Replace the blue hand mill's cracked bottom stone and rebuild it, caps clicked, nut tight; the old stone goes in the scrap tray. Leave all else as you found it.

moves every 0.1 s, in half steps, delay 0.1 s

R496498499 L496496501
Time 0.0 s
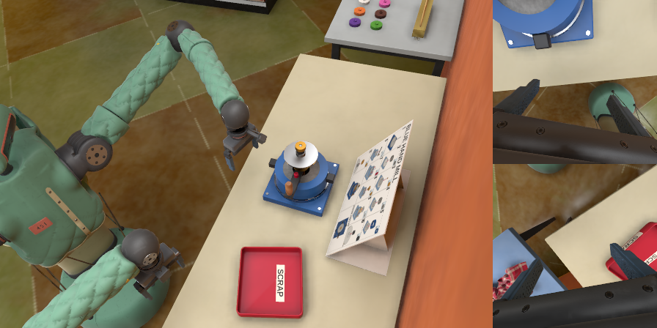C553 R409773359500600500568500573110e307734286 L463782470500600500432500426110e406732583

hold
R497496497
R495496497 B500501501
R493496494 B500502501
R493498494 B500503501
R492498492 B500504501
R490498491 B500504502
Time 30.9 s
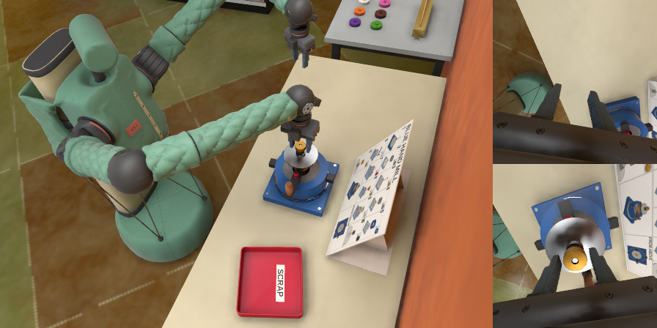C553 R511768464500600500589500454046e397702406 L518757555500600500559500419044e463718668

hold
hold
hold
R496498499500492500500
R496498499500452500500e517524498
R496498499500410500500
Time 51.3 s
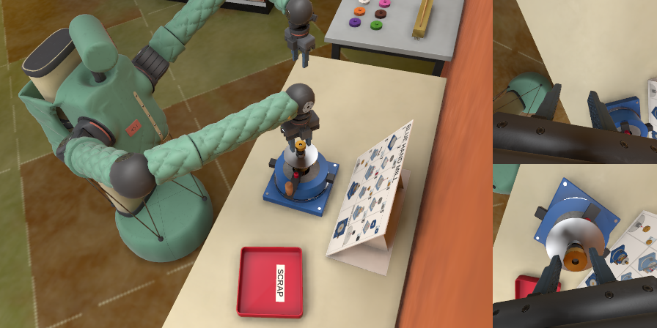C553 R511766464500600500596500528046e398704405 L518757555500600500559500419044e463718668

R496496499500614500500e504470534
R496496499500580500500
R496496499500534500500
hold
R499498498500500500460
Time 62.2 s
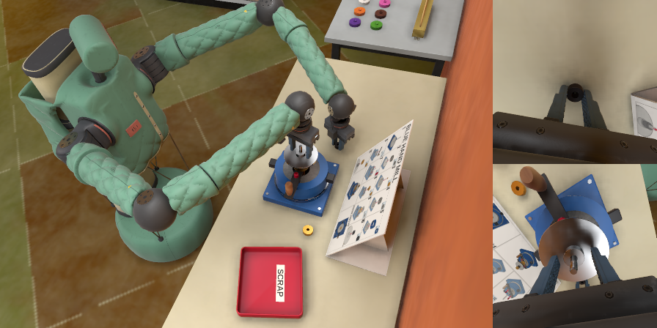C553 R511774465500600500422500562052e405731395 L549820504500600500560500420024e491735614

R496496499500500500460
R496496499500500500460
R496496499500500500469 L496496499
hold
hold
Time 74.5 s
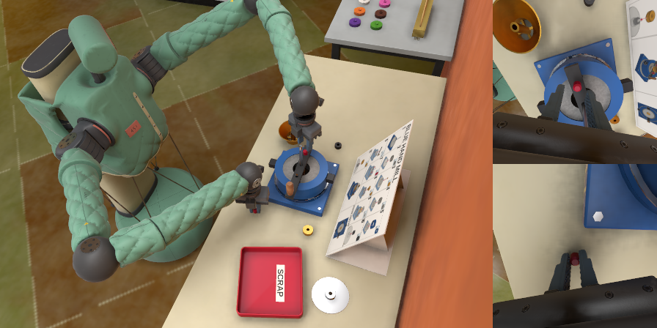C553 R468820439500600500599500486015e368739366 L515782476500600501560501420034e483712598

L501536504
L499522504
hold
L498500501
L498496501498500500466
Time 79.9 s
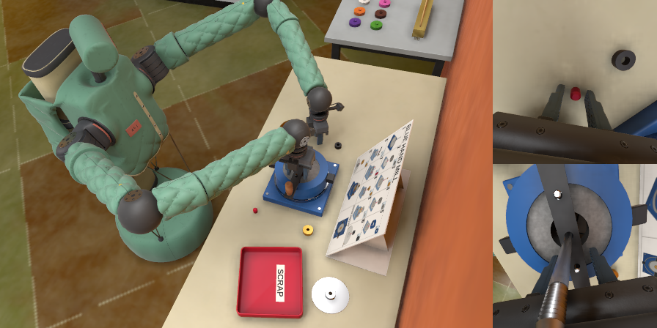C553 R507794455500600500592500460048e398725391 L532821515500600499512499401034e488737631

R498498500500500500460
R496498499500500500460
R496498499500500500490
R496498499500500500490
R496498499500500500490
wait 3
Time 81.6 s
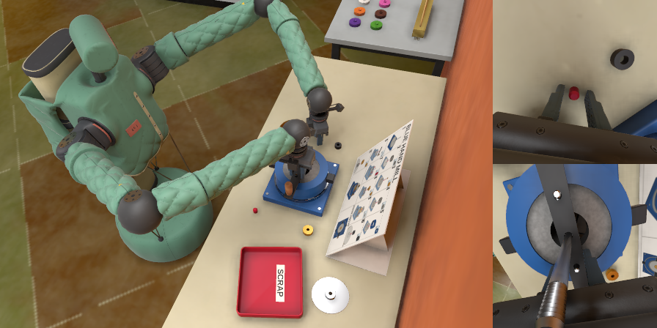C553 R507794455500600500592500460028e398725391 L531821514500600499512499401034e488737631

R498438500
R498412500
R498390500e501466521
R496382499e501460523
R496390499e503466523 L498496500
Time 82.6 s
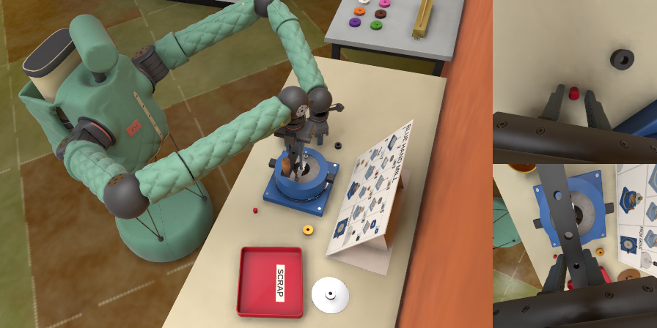C553 R505758453500600500593500464028e393712395 L532821514500600499512499401034e488737631

R463516456500470500500e482532465
R468520462500464500500e487534470
R472520469500462500500e492536473
R474520471500462500500e491534475 L498496500
R475520474502462500500e493532478 L498484500
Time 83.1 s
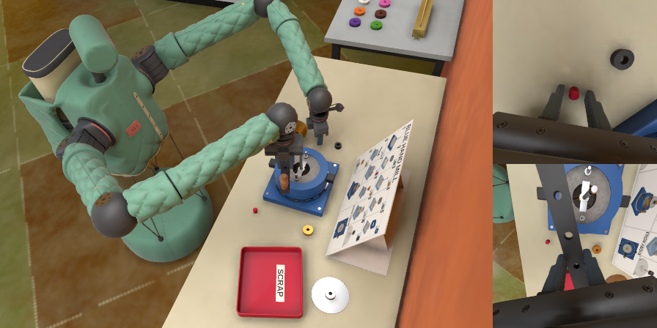C553 R497764443500600500600500495028e385717385 L531821514500600499512499401034e488737631

R476520472502462500500e493532478 L496468499
R476520472500462500500e493534478 L493446496500502498500
R475522474500462500500e492532480 L486430489500504498500
R475524474500462500500e492530482 L468418472500510500500
R477524474500462500500 L449418455502514500514
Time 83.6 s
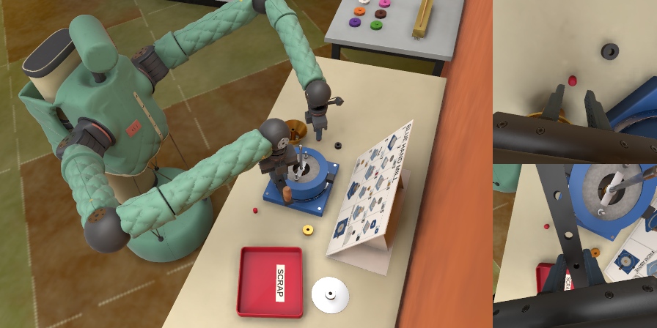C553 R491771436500600500596500529028e379723378 L530809513501600499510499401034e487733631

R477526474500462500500 L438420442502520500500e502466449
R479528475502462500500 L431426436500526500500e501466443
R479526476502460500500 L425432433500528500500e502470441
R480526479500462500500 L424436432500528500500e503476437
R482526481500462500500 L426442431500526500500e504478433
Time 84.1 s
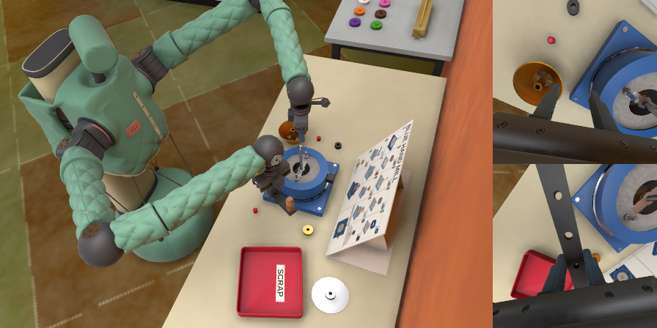C553 R486779429500600501579500561028e374730372 L513791497500600500489500401048e485722622

R482530481500462500500 L421448428500528500500e503480427
R482528481500462500500 L422466430500526500500e505486427
R483530484500462502500 L424480431500524500500e505494427
R483530486500462502500 L435504444500520502500e509506434
R485532484500464500500 L455532463500514502500e512520449
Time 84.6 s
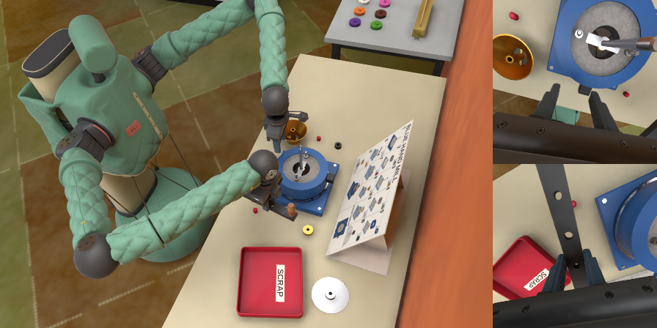C553 R482789424500600500553500585028e369737367 L493781478501600500466501406048e484715606

R486532489500462500500 L474564479500508502500e519536463
R488534491500460500500 L488588491500506500500e523550473
R490534491500462500500 L496590499e521550480
R490536491500462500500 L498576501498500500500e518546484
R490540491500462500500 L499552504e513536487
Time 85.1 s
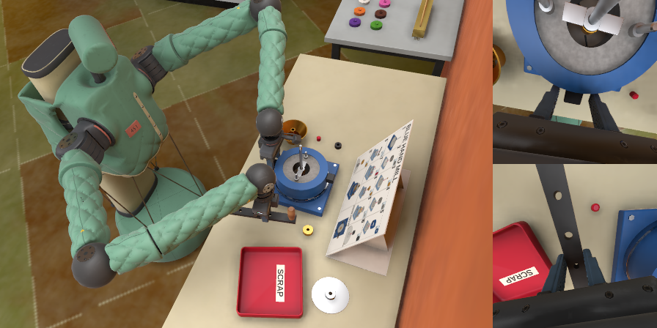C553 R479800420500600500519500598028e366743364 L488801474500600501460501408048e488722598

R491542494500464500500 L499528504500500500460e509522488
R493554496500468502500 L497510503500500500460
R496558499500474500500 L498502501500500500460
R498554500500484500500 L500498502498500500466
R498538501e514518503
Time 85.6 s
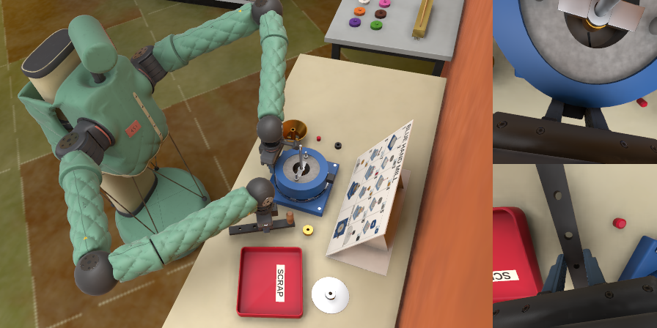C553 R477815419500600501490499599028e364751362 L488807474500600500461500408028e489725598

R500524502
R499514504498498500520
R500506502
hold
hold
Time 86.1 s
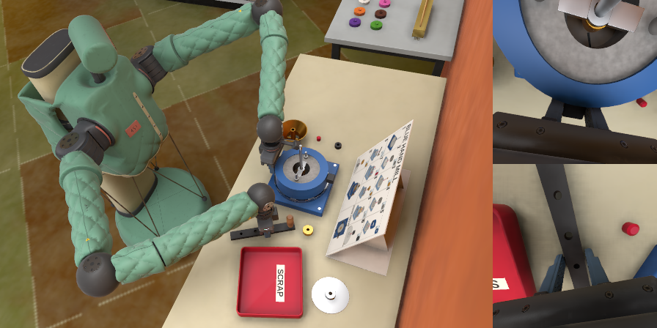C553 R477821418500600500488500599048e365754361 L488807474500600500461500408028e489725598

hold
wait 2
L500486502
L500470502
L500440502
R497492503 L500414502e488470497
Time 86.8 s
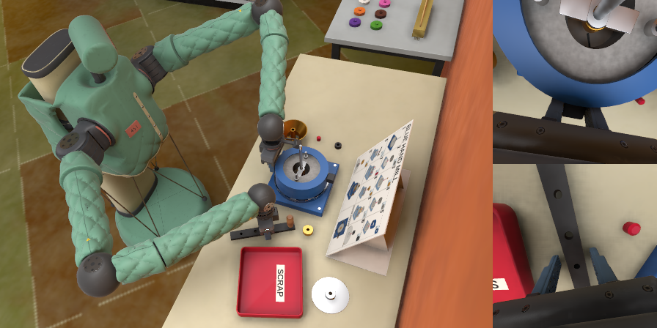C553 R477821418500600500488500599048e365754361 L488804474499600500460500408028e489725598

R497482503 L500390502e484460498
R497470503 L498380501e482458498
R499454506500496502500 L498378501e482462496
R500442510499490504500 L500382502e481462493
R502444519499480506500 L501384504e481464491
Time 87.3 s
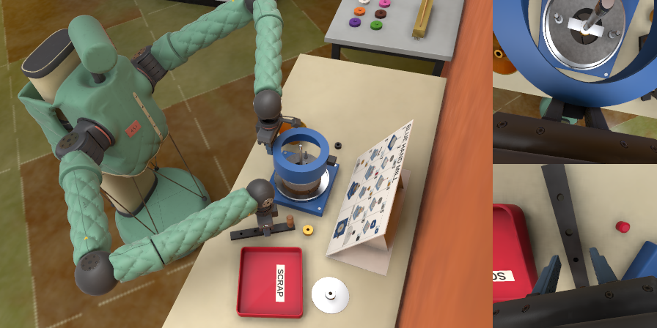C553 R477813419499600500485500599048e365750362 L487773474499600500460500408028e483711600

R500452527498472508500 L506386510e483466494
R499462531498466510500 L513408522499496498500e488476505
R499470531495464511500 L524436539499494498500e493488521
R501476529495462511500 L541466563499490498500e498504543
R502478527493462511540 L554484583499486498500e500514560
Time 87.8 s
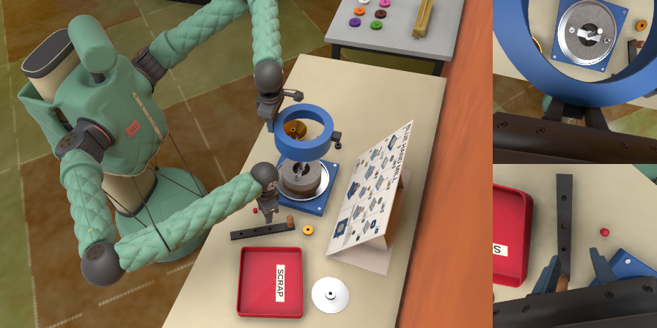C553 R477804425492600496459500591048e371746365 L491754479499600500463500407028e479705604

R500480525494462509540 L561508590499482498500e505526567
R500480525494462509540 L560522592501482496500e505530567
R500480525492462508540 L559534590501482496500e505536565
R502482525492462508537 L555542587500482498500e506538563
R502482525492462508500 L554550585499482498500e505540559
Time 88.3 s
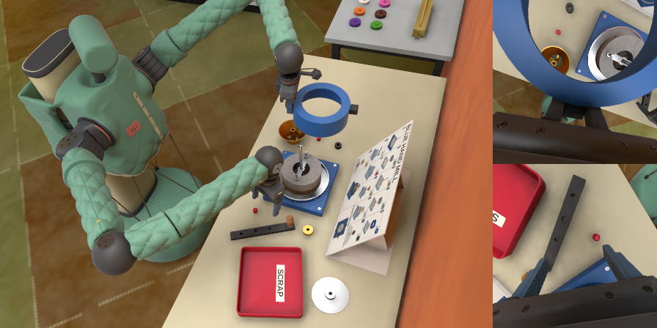C553 R478799432486598485428500569089e380741372 L509761505499600500481500402028e479712627

R503482523490464506500 L553554580499482496500e504542554
R503482523490464506500 L550560576501480496500e505544548
R503480523490462506500 L548566573501480496500e504544544
R505482524488462505500e530478528 L544572566499482496500e505546540
R505484524489462504500e525456535 L539580561501482496500e506548534
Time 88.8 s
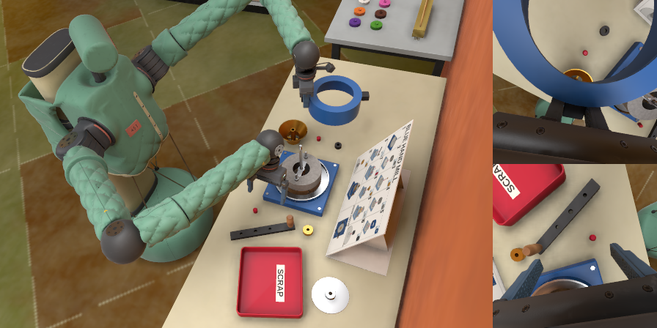C553 R480796438487596473410500544110e385737376 L521777523499600500496500400028e479720641

R505482522489462504500e523456532 L531586551500482498500e509544523
R503482521489462504500e523476526 L526594539500484498500e511546515
R505484522489462502500e524488522 L517596525501488496500e513544505
R507484522490462500500e522490522 L509592513501492496500e515542497
R509484523490464500500 L503570505e514532491
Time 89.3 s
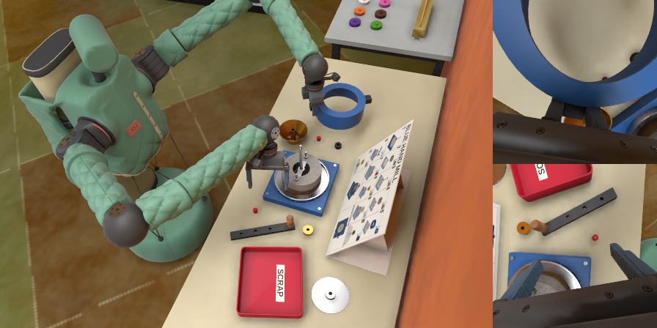C553 R482792444496592460401500510110e389728382 L529802533499600500510501401028e480731649

R509484525488462499500 L498550501e513524489
R509484525488462499500 L498526500
R509482525488462497500 L498516500
R511482523490462498500 L498514500
R511484523491464496500 L498512500501500496520
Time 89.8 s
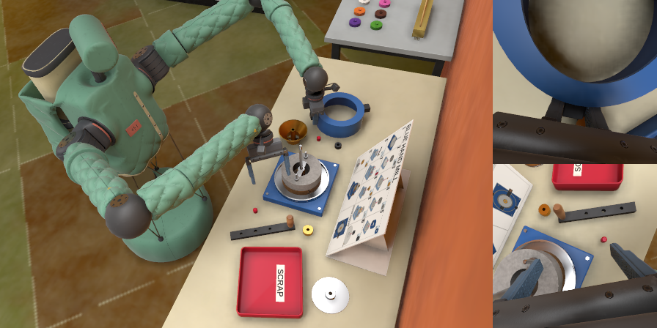C553 R485788451512587452403500475110e391723386 L529814534499600500511500401028e481736649

R512484526489462495500 L498508500
R512486526489462495500e508492510 L498502500
R514486526491462494500 L498498500500500502500
R514484526491464494500
R516482526492462492500
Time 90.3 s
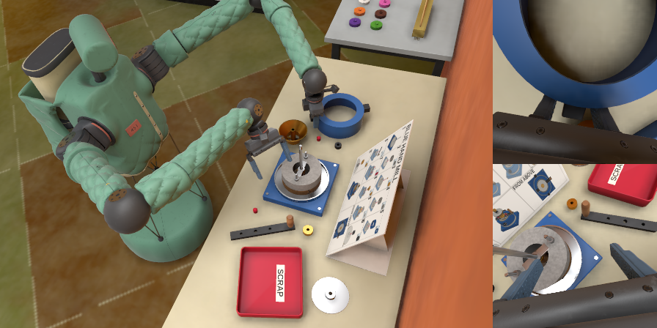C553 R489785458532582452417500444110e391720388 L530816534501600500511500401048e482737649

R518484527492462492500
R518484527494462492500
R522486528494462490500e500504498
R531488526494462490500
R537492525494462490500
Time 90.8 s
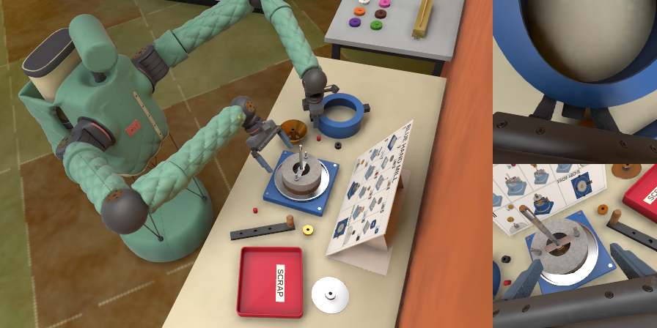C553 R495781465553575461441500419110e390719388 L530816534500600500511500401048e482737649

R542504512496468491500
R543514500497476493500
R535518492499486496500
R525516491
R509508496500498498500
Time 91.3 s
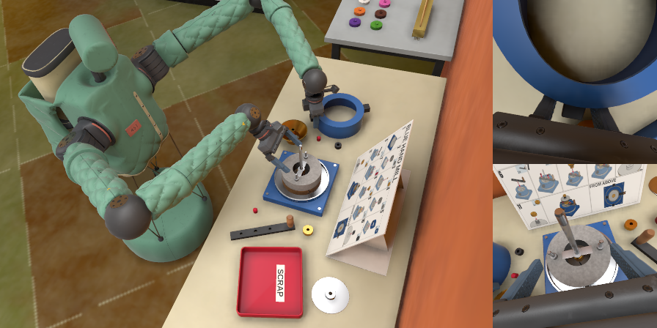C553 R506785466564571472460500408110e391723386 L530816534500600500511500401048e482737649

hold
R496496499
hold
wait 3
R497498497
hold
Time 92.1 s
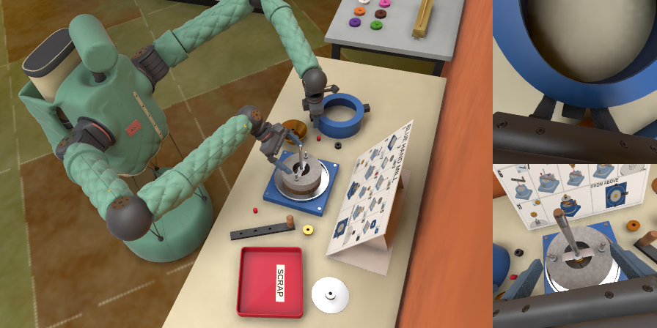C553 R507785466565571472460500408110e392725386 L530816534500600500511500401048e482737649

R497498497
hold
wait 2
R505506495
R514514491500502500500
R521520491
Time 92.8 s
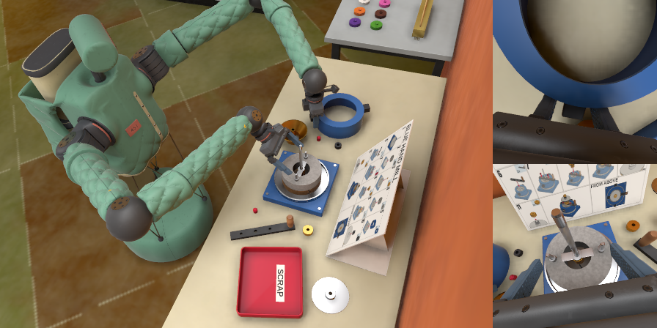C553 R508786465565571472460500408110e392725385 L529816534501600500511500401048e482737649

R521520491
R516518492
R510512494
R505504497
hold
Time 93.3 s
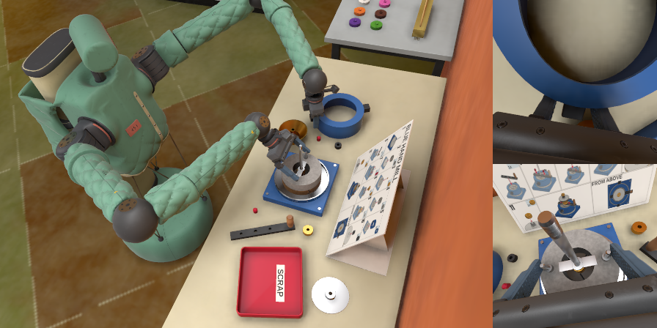C553 R513792463565571471460500408110e394729386 L530816534500600500511500401048e482737649

hold
R496498499500500500460
R496498499500500500460
R496498499500500500460
R498496500500500500460
R498496500500500500490
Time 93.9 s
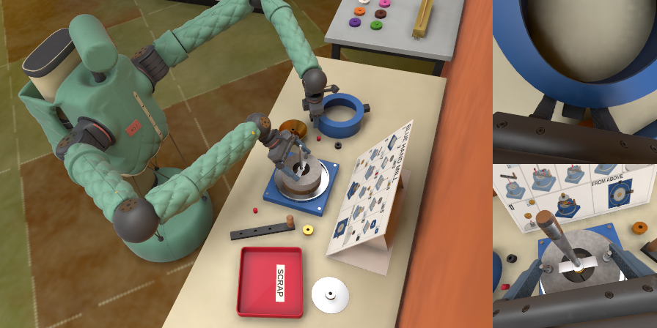C553 R513792463564571471460500408108e395729386 L529816534500600500511500401048e482737649

R498496500500500500490
R498496500500500498490
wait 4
R498484500e505498505 L498484500
R498466500e501488506 L496468499
R496432499e494476507 L496442499
R496400499e490466508 L494424499
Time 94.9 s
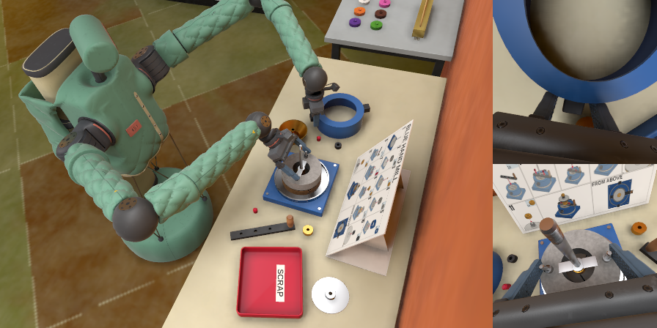C553 R513790463564572472460500409108e394728387 L530812534500600500511500401048e481736650

R496372501e487456511 L494420492500498500500
R496366501e489456514 L494432484499494504500
R496370501e490460514 L491452467500488510500
R498376500e492462517 L487464450499482514500
R496392499e494468517 L483476441496474518500
